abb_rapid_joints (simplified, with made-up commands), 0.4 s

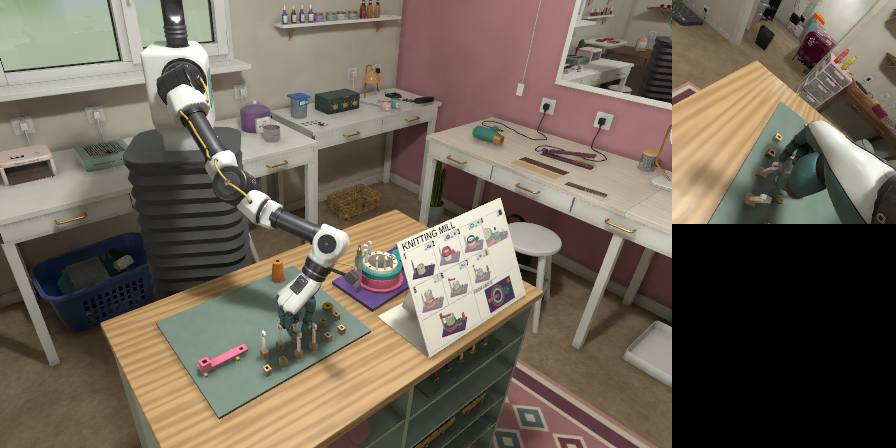R joints 28 43 40 6 -97 119, 278 -683 896, 1 1 -100, -87 -50 -1, 5, tips 15 32 124, 15 62 126, 7 43 74, -10 41 66, -21 39 60. Torso joints 446. Base. Camera 224 -1509 1672, 14 85 -51, 99 -15 2
MoveAbsJ [27.9,42.8,39.9,6.1,-97.0,119.2], v10, fine, tool0;
g_MoveTo 5.4;
Set_thumb [15.2,31.9,124.4];
Set_index [15.3,61.5,125.6];
Set_middle [6.7,43.1,74.4];
Set_ring [-9.7,40.6,65.7];
Set_little [-21.2,39.0,59.6];
Set_torso [446.3];
Set_base [0.0,0.0,0.0];

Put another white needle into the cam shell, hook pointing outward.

MoveAbsJ [27.7,42.7,40.2,6.0,-97.0,119.3], v10, fine, tool0;
g_MoveTo 0.4;
Set_thumb [15.2,36.9,124.4];
Set_index [16.3,56.5,125.6];
Set_middle [6.6,43.1,74.5];
Set_ring [-9.7,40.7,65.6];
Set_little [-21.0,39.1,59.1];
